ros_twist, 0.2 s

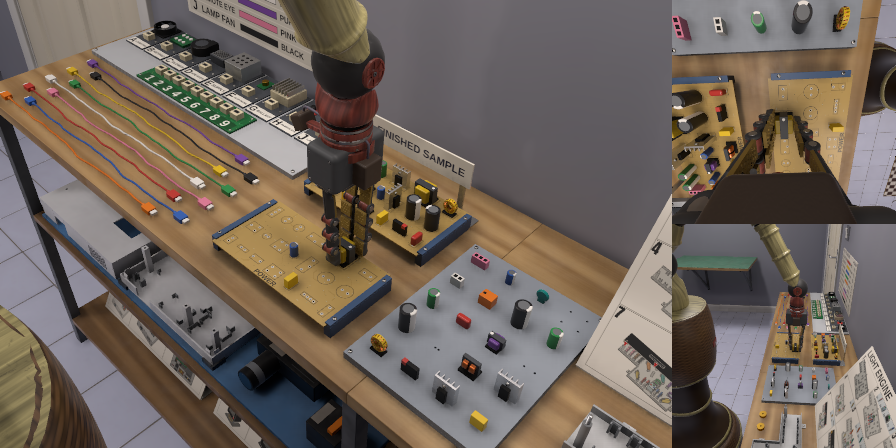R 592 -62 36, 0 0 -100, -99 10 0, 27. Camera 45 -475 668, 60 46 -65, 62 -78 1

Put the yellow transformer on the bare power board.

twist: {linear: {x: 0.000, y: 0.000, z: 0.000}, angular: {x: 0.00, y: 0.00, z: 0.00}}
gripper: {position: 0.042}
